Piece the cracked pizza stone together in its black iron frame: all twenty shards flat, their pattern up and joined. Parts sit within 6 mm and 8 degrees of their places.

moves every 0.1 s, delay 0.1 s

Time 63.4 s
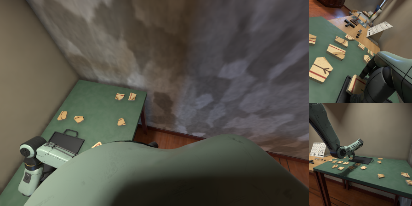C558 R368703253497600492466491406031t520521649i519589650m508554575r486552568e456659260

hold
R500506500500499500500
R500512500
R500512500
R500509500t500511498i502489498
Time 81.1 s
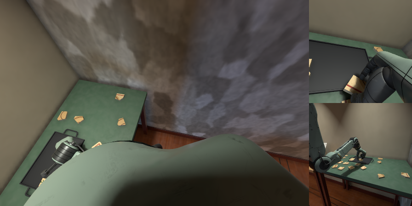C558 R386700288495598483427508568026t520524649i520584650m508554576r487551567e490668248

R471504462498473500500
R474506466498477500500
R480507474498483500500
R487507482498488500500
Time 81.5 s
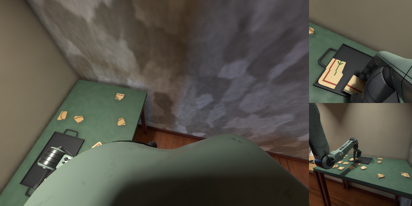C558 R374702272503598481407509536026t520524649i520584650m508554576r487551567e482667250

R493504491499493501500
hold
hold
R500501500
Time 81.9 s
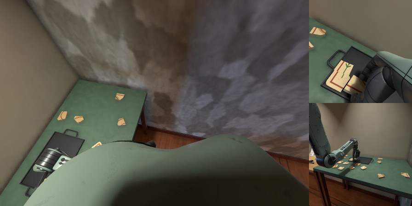C558 R372703268504598481404509527026t520524649i520584650m508554576r487551567e479667250

hold
hold
hold
R500505500
R500511500
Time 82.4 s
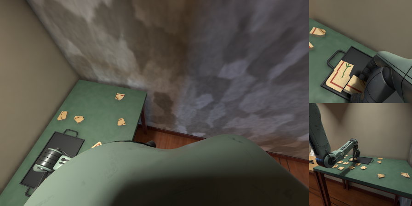C558 R372704268504598481404509528026t520524649i520584650m508554576r487551567e479667250

R500512500
R500509500
R500506499
R499502497
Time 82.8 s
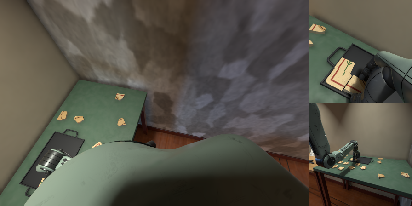C558 R372708268504598480404509528026t520524649i520584650m508554576r487551567e480667250

R499500497
R500499498
R500499499
hold
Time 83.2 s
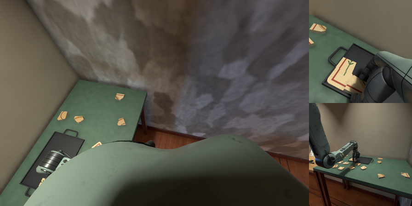C558 R371709267504598481404509528026t520524649i520584650m508554576r487551567e481667250

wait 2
Rt501506499i501495499
R500499500t499500500i500499500
R500497500t500499500i500501500
R500495500t500499500
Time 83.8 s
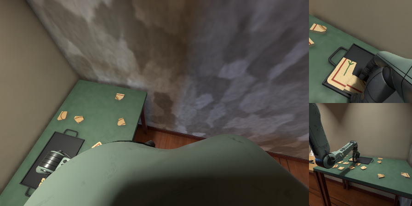C558 R371709267504598481404509528026t519524649i520585650m508554576r487551567e481667250

R500492500t500499500i500501500
R499488498i500502500m500500501r500500501
R496486489t500496500i500506500m500499506r500498506
R491486479501500500500t500495500i500508500m500500507r500498509
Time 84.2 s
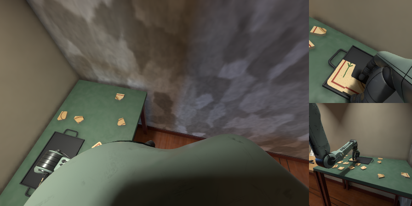C558 R371705267504598480404509528029t519522649i520586650m508554576r487551568e480667250

R486489467503499500500m500500507r500498508
R481490457503498500500m500500507r500500506
R478492451503498501500m500499506
R477494447504499501500r500500502
